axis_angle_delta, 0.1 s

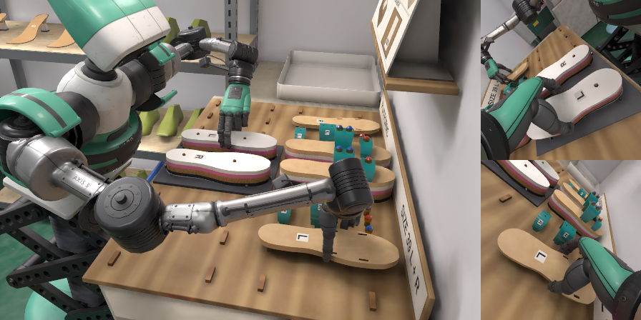R 670 -115 48, 0 -1 -100, -11 99 -1, 67, tips 16 6 125, 24 85 125, 7 89 125, -10 41 57, -21 41 52. L 357 193 67, -1 1 -100, -13 99 1, 72, tips 16 -4 124, 24 -88 125, 6 -92 125, -10 -42 56, -22 -41 51. Base. Camera 704 -741 581, -28 82 -51, 95 32 0

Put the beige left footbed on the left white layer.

right position: -0.7 0.7 4.4; rotation: 0.37 -0.89 0.27 0.1; gripper: 5.2; thumb: 0.2 3.0 -0.4; index: -0.1 -1.4 -0.1; middle: -0.1 -1.6 -0.2; ring: -0.1 0.1 -0.1; little: 0.0 0.0 0.0
left position: 0.0 0.0 0.4; rotation: 0.73 -0.49 0.48 0.1; gripper: 7.4; thumb: 0.0 0.1 0.0; index: 0.0 -0.2 0.0; middle: 0.0 -0.2 0.0; ring: 0.0 0.1 0.0; little: 0.0 0.1 0.0
base: 0.0 0.0 0.0
